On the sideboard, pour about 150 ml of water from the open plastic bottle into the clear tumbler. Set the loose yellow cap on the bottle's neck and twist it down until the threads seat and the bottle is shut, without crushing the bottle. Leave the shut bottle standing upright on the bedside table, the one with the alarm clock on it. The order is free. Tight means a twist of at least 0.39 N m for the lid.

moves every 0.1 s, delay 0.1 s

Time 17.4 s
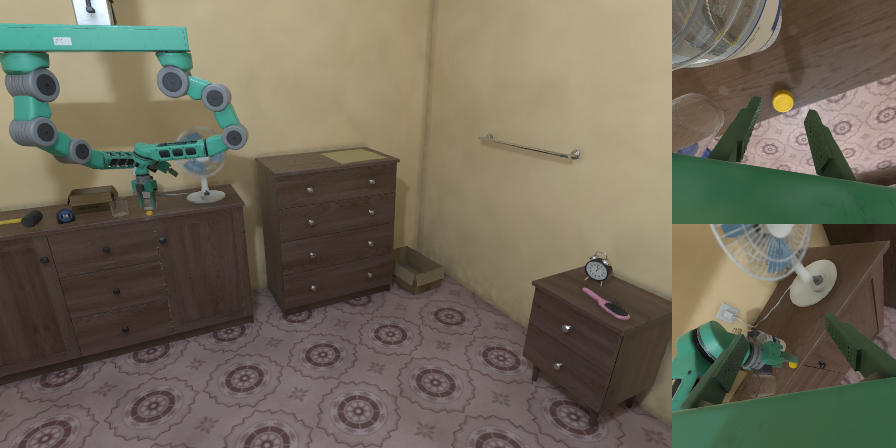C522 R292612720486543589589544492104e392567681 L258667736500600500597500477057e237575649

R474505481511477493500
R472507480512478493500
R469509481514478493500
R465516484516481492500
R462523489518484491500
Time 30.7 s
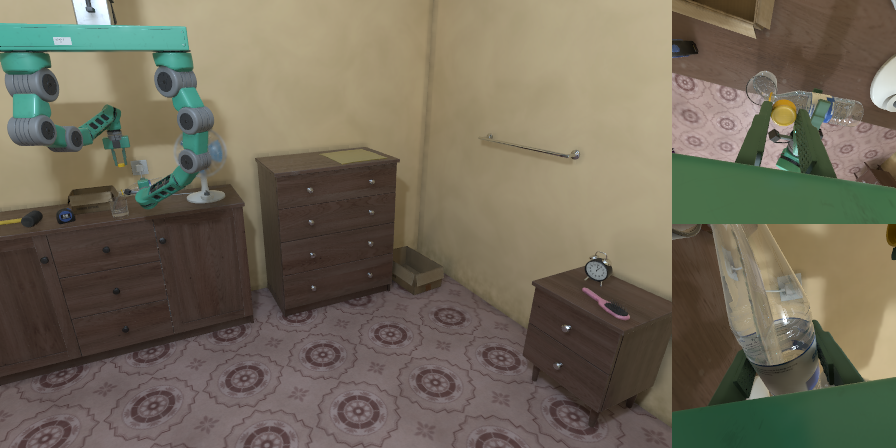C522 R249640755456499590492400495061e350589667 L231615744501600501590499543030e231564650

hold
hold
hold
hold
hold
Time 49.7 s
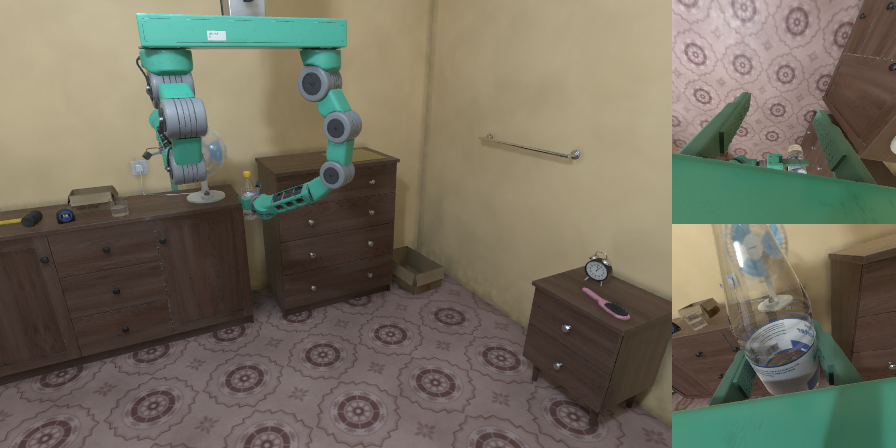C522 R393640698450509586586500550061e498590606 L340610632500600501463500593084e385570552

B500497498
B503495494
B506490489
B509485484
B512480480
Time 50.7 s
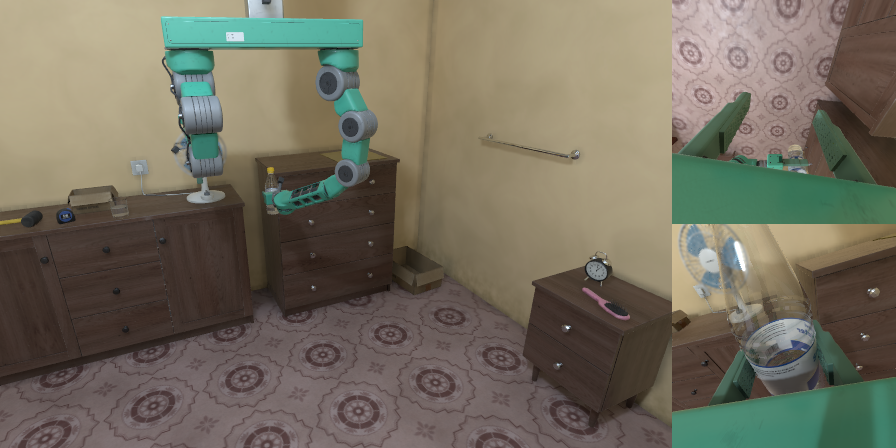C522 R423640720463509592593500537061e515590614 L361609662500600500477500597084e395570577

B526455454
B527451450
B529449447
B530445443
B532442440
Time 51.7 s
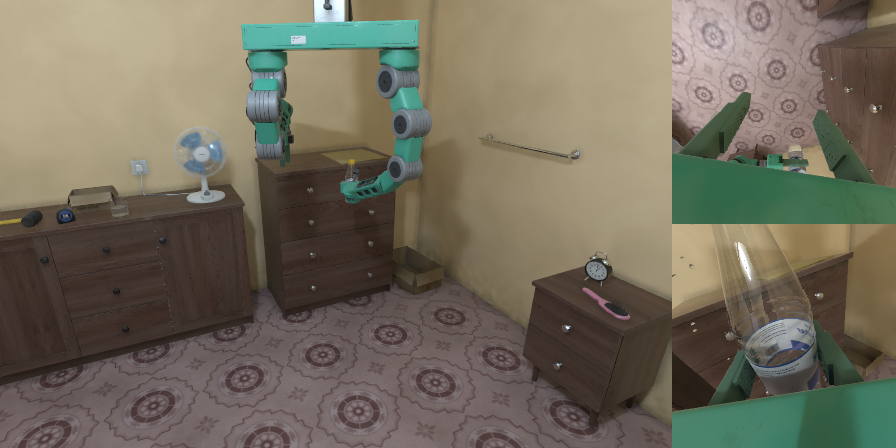C522 R528640757504509600600500496061e567590622 L448609730501600500519500598084e442570638

B536433432
B536433432
B537432431
B537433431
B536435433
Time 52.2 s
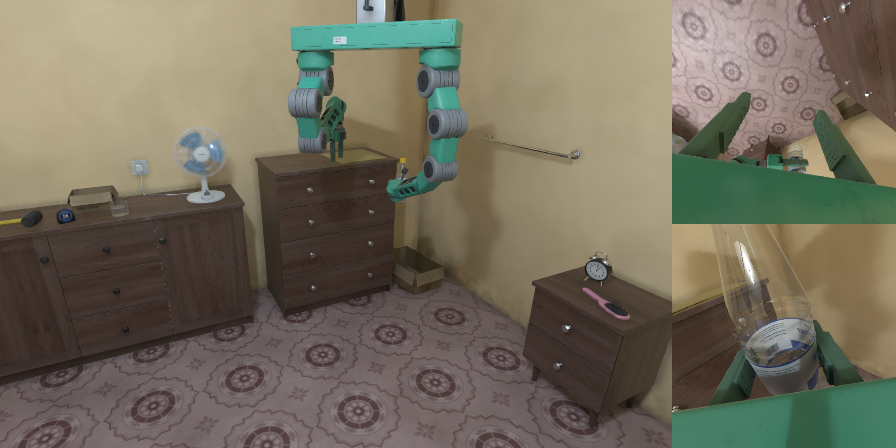C522 R594640757529509595596500471061e598589616 L510609751501600500543500590084e481570663

B535435434
B534437435
B534438436
B533440438
B532443441
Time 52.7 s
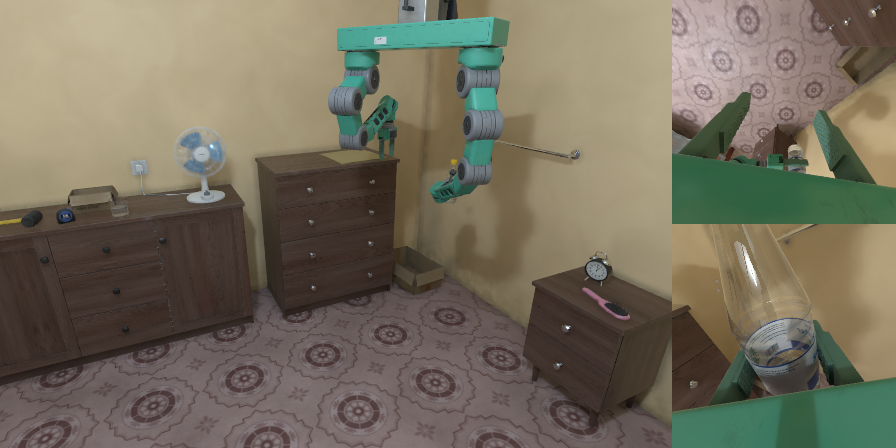C522 R654640741551509586586500449061e625590604 L571609755500600500563500577084e523570677

B530447445
B528450448
B526453451
B525456455
B523460459
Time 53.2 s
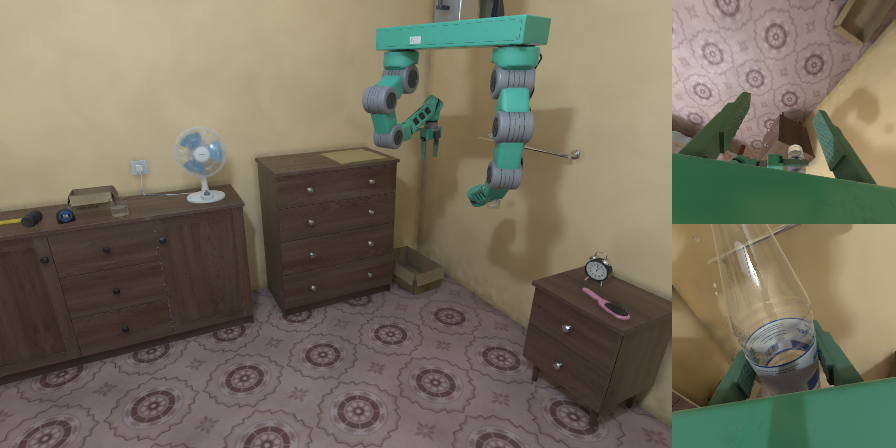C522 R699640719566509575575500434061e643590590 L619609748501600500577500564084e557570681

B521464463
B519469467
B516473472
B513477476
B511482481
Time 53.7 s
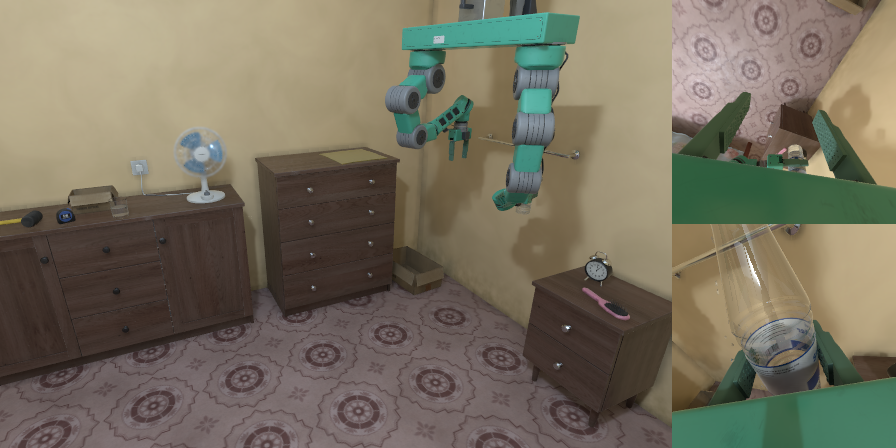C522 R724640701574509566567500425061e654590579 L648609740501600500584500555084e578570680

B508487486
B506491491
B503496495
hold
hold
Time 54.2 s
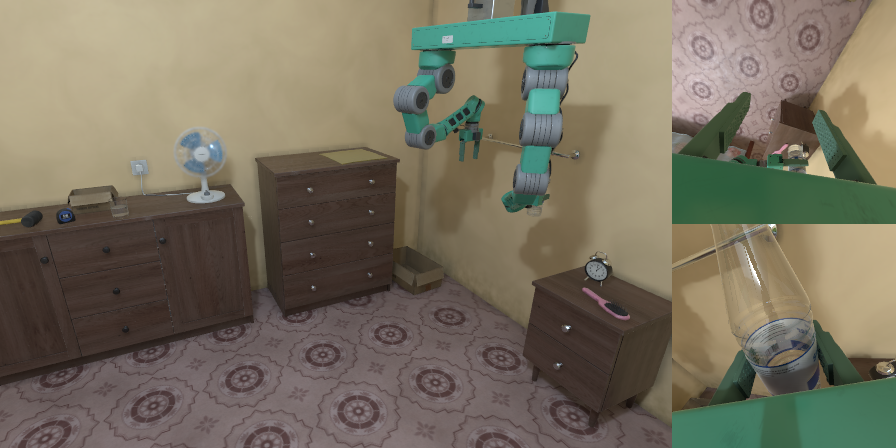C522 R730640696576509564564500423061e656590576 L655609737501600500585500552084e584570679

hold
hold
hold
hold
R500501500 L500501500
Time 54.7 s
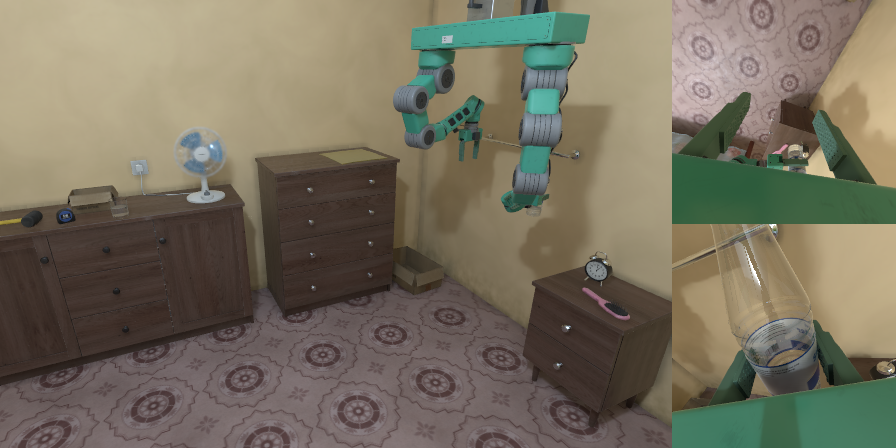C522 R729640696576509564564500423061e656590576 L655609737501600500585500552084e584570679

R500505500e500505500 L500505500e500505500
R500511500e500512500 L500511500e500512500
R500518500e500519499 L500518500e500519500
R500524500e500522501 L500524500e500523500
R500529500e501524503 L500529500e499525499
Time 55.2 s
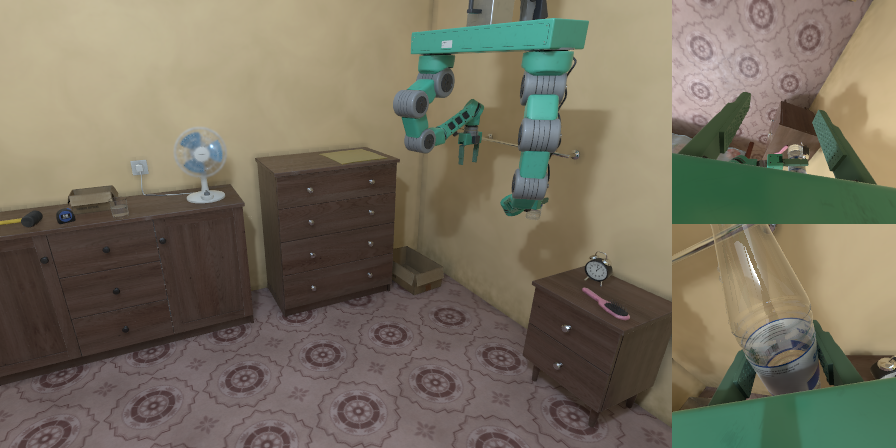C522 R730647696576509564564500423061e656596577 L655616737501600500585500552084e584577679

R500527500e500524502 L500527500e499525499
R500525500e500524500 L500525500e500524500
R500523500e500524499 L500523500e500524500
R500524500e500524500 L500525500e500524500
R500524500e500524500 L500524500e500524500
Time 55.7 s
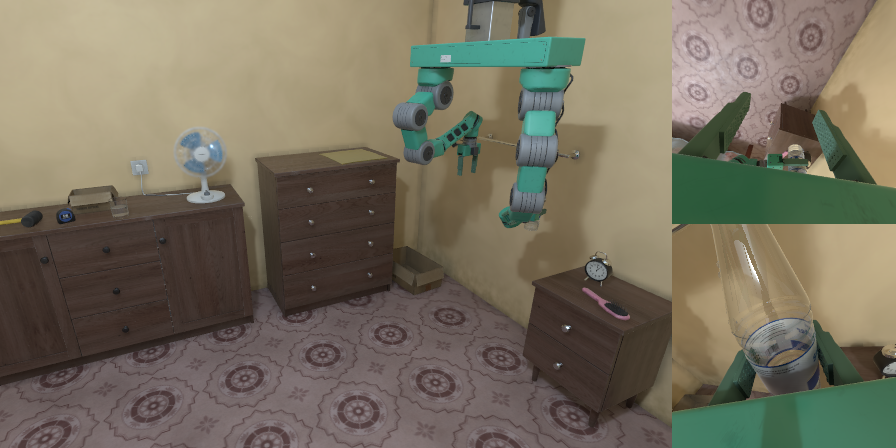C522 R729660696576509564564500423061e656608577 L655629737501600500585500552084e584589679

R500523500e500524499 L500523500e500524500
R500522500e500524499 L500522500e500523500
R500523500e500524500 L500524500e500524500
R500525500e500524500 L500525500e500524500
R500523500e500524500 L500524500e500524500
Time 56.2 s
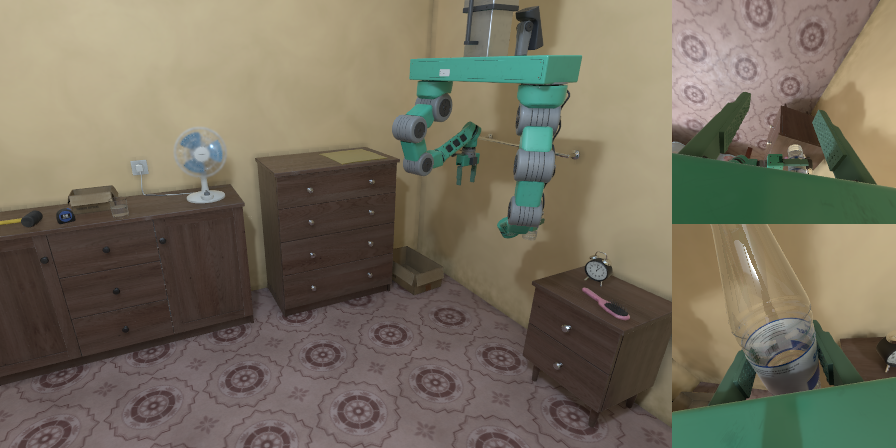C522 R729672696576509564564500423061e656620577 L655641737501600500585500552084e584601679

R500520500e499523498 L500520500e501522501
R500513500e499519497 L500514500e501518501
R500507500
hold
hold
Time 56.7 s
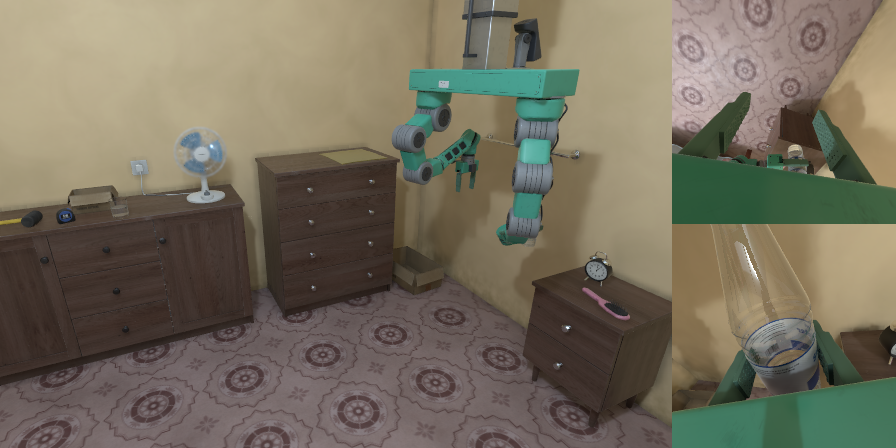C522 R729678696576509564564500423061e656627576 L655647737501600500585500552084e584608679

hold
hold
R509506491500502500500
R520513481500504500500
R530520470500506500500
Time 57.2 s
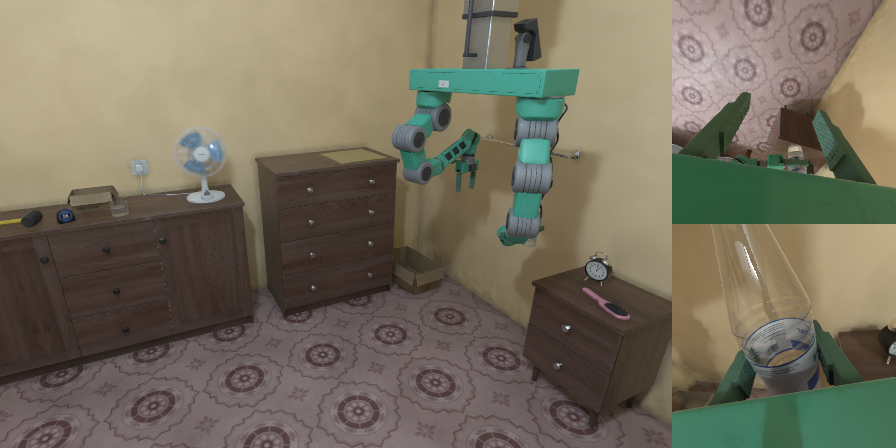C522 R733680693578509562562500422061e656628577 L655647737501600500585500552084e584608679

R535522465500507500500
R537525462500508500500
R538525461500508500500
R538525461500508500500
R538525462500508500500
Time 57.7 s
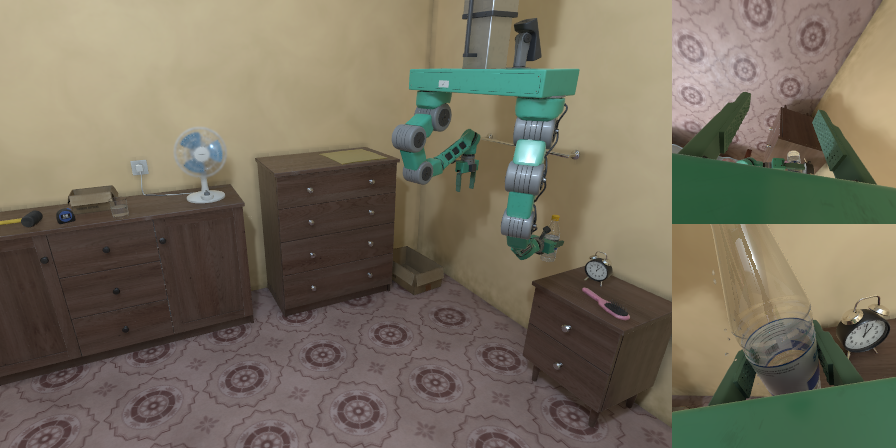C522 R751692675585509552553500415061e653630581 L655647737501600500585500552084e584608679

R534528465500508500500
R529530470500507500500
R519528481
R509523491
R502514498
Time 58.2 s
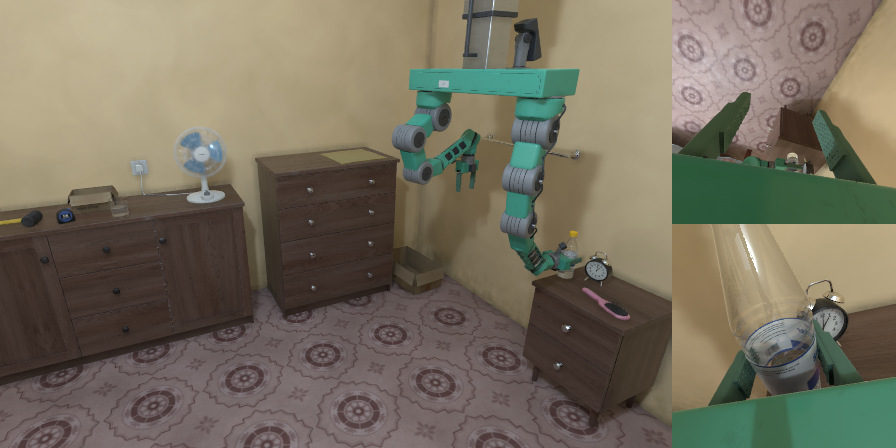C522 R764705663589508545545500411061e659632590 L655647737501600500585499552084e584608679

hold
hold
hold
hold
R500501500
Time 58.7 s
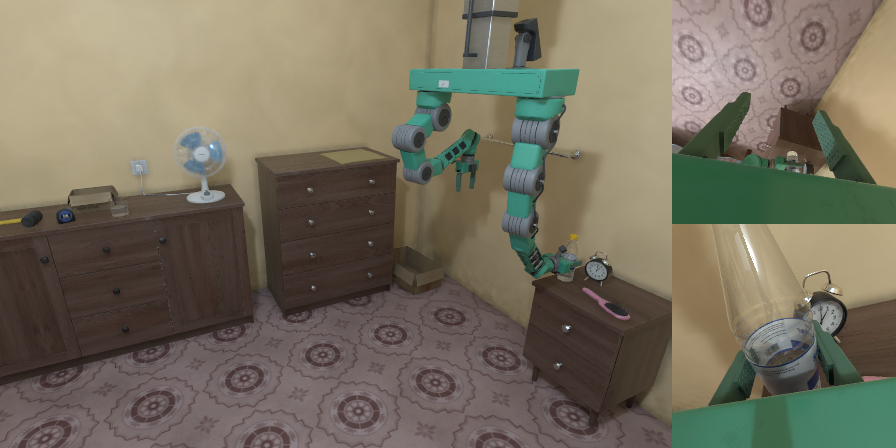C522 R763707663589509545545500411061e660632590 L655647737501600500585500552084e584608679

R500503500
R500505500
R501506500
R501506500
R500506500
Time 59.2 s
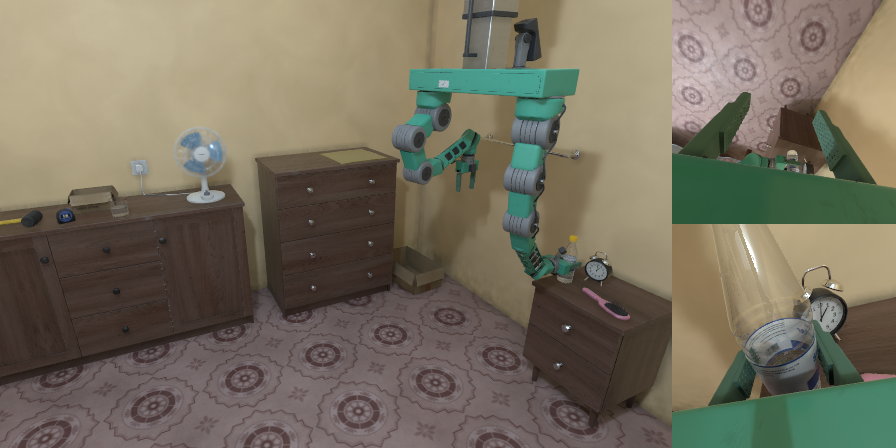C522 R764709663589509545545500411061e662632592 L655647737501600500585500552084e584608679

R500506500
R500506500
R500506500
R501505500
R500500500
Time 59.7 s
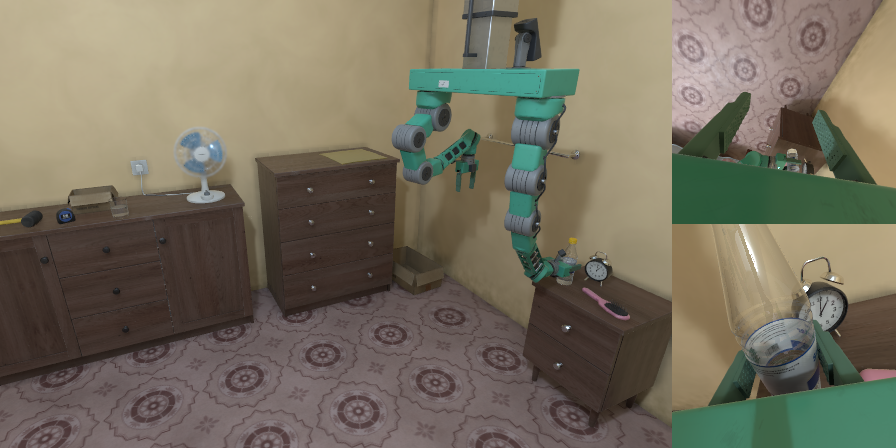C522 R764711664589509545545500411061e664632594 L655647737501600500585500552084e584608679

hold
hold
hold
hold
hold
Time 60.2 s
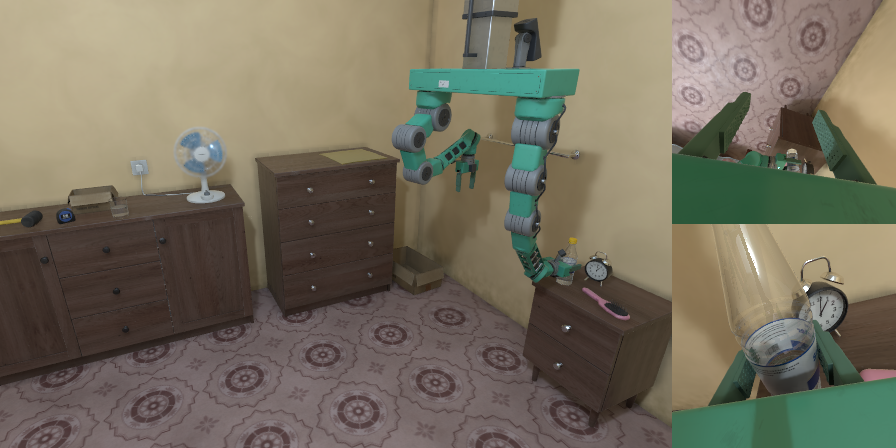C522 R764711663589509545545500411061e664632594 L655647737501600500585500552084e584608679

R500500500500500500518
hold
hold
hold
hold
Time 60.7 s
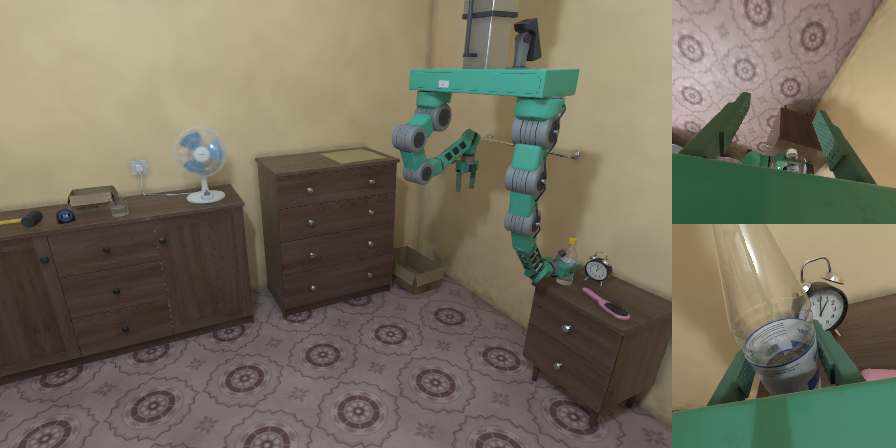C522 R764711663589509545545500411070e664632594 L655647737501600500585500552084e584608679

hold
R499500499500500500506
R493499497
R485498493500500500507
R475496488
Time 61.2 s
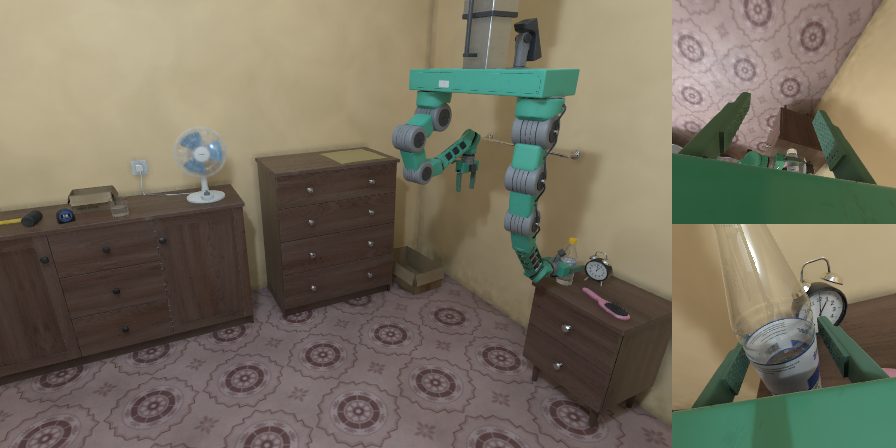C522 R761711662589509545545500411089e662632592 L655647737501600500585500552084e584608679

R469494485500500500503
R465491483
R466488483
R471489486
R478490489
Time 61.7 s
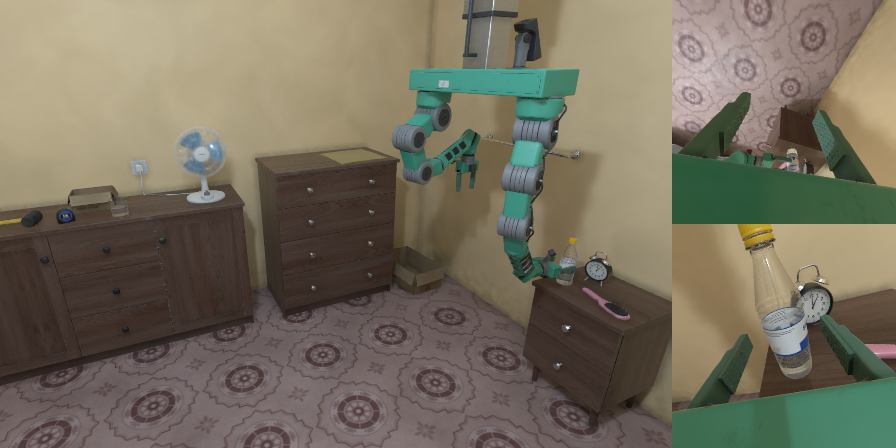C522 R745707654589509545545500411092e650630577 L655647737501600500585500552084e584608679

R488494495
R495497498
hold
hold
hold
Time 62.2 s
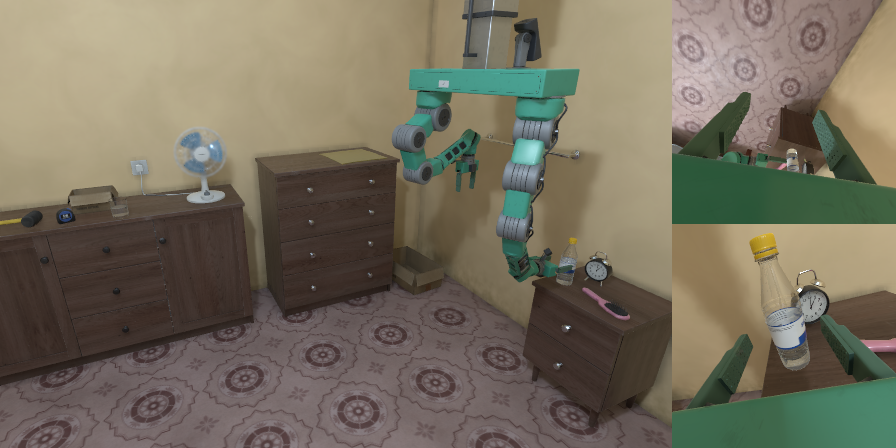C522 R742705653589509545545500411092e648629574 L655647737501600500585500552084e584608679

hold
hold
hold
hold
hold
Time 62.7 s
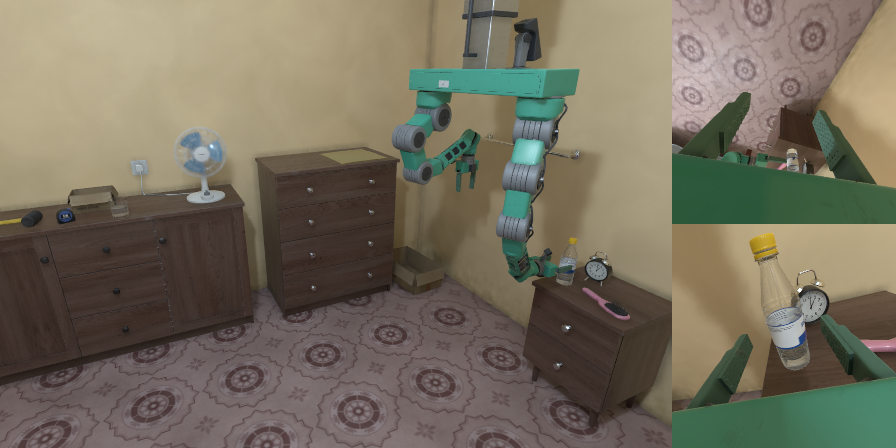C522 R742705653589509545545500411092e648629574 L655647737501600500585500552084e584608679

hold
hold
hold
hold
hold
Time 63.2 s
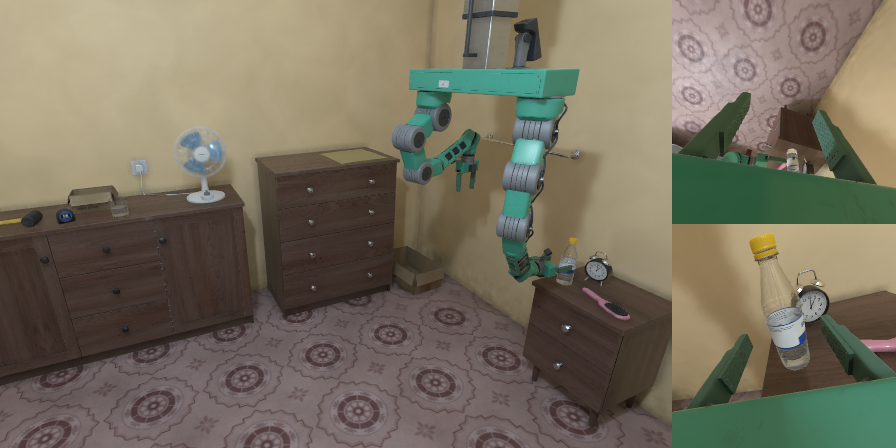C522 R742705653589509545545500411092e648629574 L655647737501600500585500552084e584608679

hold
hold
hold
hold
hold
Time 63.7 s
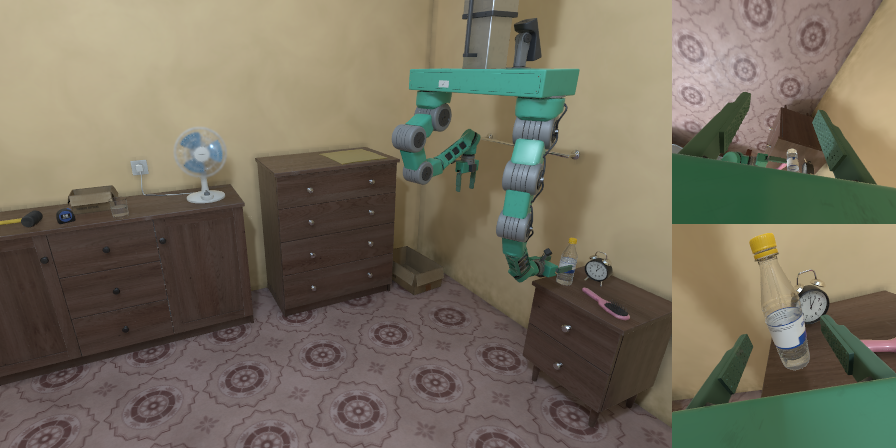C522 R742705653589509545545500411092e648629574 L655647737501600500585500552084e584608679

done
